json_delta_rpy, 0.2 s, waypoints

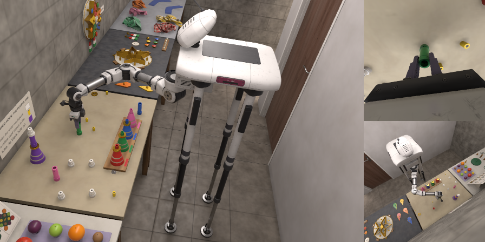R 781 110 74, 0 0 -100, 4 -100 0, 25. Base. Camera 179 1418 1301, 0 -77 -63, -99 -10 12

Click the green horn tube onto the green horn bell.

{"arm": {"position": {"x": -0.1, "y": 0.0, "z": 0.0}, "rotation": {"roll": 0.1, "pitch": 0.0, "yaw": 0.0}, "grip": 0.13}, "base": {"forward": 0.0, "left": 0.2, "turn_left": 0.0}}
